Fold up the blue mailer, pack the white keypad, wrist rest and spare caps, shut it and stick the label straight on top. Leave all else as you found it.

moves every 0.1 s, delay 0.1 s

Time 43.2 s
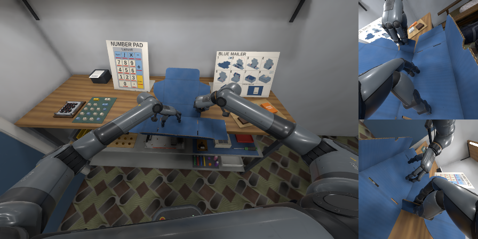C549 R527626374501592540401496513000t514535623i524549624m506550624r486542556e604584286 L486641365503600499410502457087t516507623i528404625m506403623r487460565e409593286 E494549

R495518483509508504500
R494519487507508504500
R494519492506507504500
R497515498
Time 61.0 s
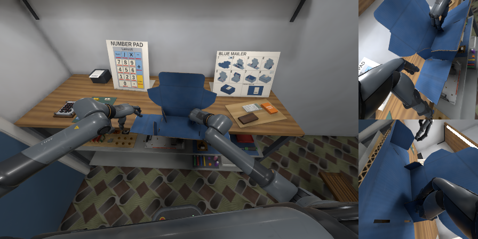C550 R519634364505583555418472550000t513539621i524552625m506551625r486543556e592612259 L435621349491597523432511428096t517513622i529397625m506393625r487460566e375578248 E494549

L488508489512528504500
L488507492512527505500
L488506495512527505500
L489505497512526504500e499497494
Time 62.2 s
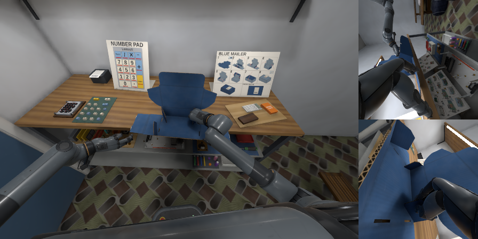C549 R519634364505583555418472550000t513539621i524552625m506551625r486543556e593612259 L417644338509550586401509505096t517513622i529397625m506393625r487460566e379587219 E494549

L501527519507501501500
L504512523503500501500
L503501523
L502493520
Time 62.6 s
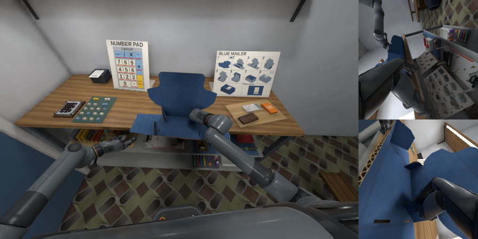C550 R519634364505583555418472550000t513539621i524552625m506551625r486543556e593612259 L418653345509541591400507507096t517513622i529397624m506393625r487460566e387601222 E494549

L501483512
L500474505499501500500e487483501
L503465503496504498500e483477505
L508459506492509496500e483477514
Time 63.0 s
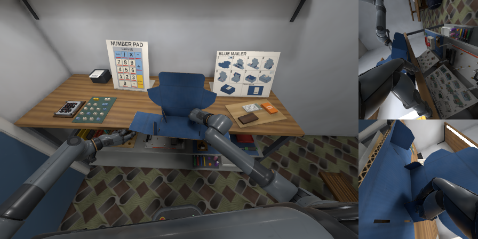C550 R519634364505583555418472550000t513539621i524552625m506551625r486543556e592612259 L418645349510543590401507508096t517513622i529397624m506393625r487460566e384598226 E494549

R501510503 L514459508488512494500e485479523
R500505504 L520463509484513492500e489480531
R500501505 L524469510479513491500
R500498505 L526475512474512491500
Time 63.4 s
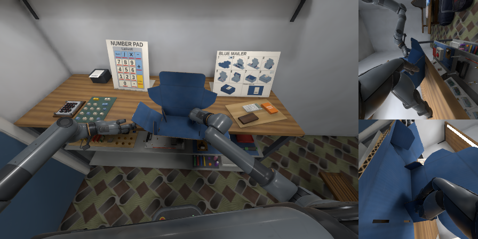C550 R519634364506584554418473550000t513539621i524552625m506551625r486543556e593612259 L426628351530557576405519523096t517513622i529397624m506393625r487460566e378588235 E494549

R500499503 L527481512472510492500
R500500501 L528485512471508492500
L527489512470506493500
L527491513470504494500
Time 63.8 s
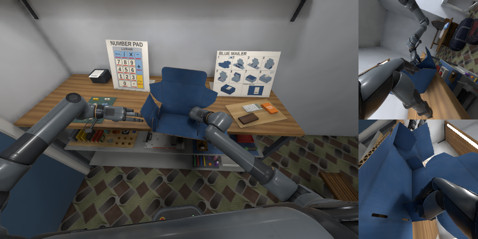C550 R519633365506584553418474550000t513539621i524552625m506551625r486543556e593611260 L438621354547578541412541523096t517513622i529397624m506394625r487460566e380584255 E494549

L524494513473502496500e519494542
L520497512478502497500e519494535
L512498507487501498500i500496499
L505500502i500495498
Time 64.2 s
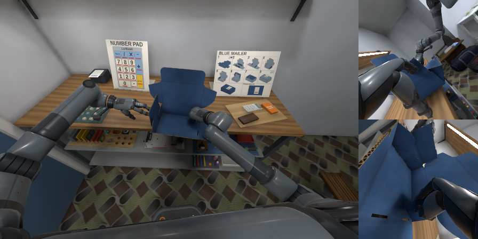C550 R519633365506585553418474550000t513539621i524552625m506552626r486543556e593611260 L448618358554584509416553509096t517513622i529397625m506393625r487460566e388582273 E494549

hold
L500500500500500500500i500496499
hold
hold
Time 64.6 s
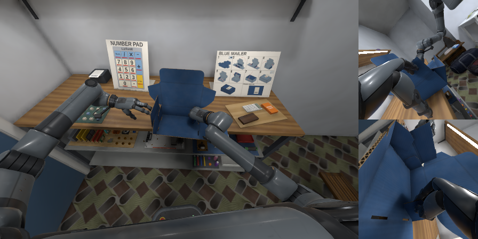C550 R519633365506585553418474550000t513539621i524551625m506552626r486543556e593611261 L448618359554584507416553508096t517513622i529392623m506393625r487460566e390582275 E494549

hold
hold
Rt506525489m500483489 L500500499
L500500498
Li500499499
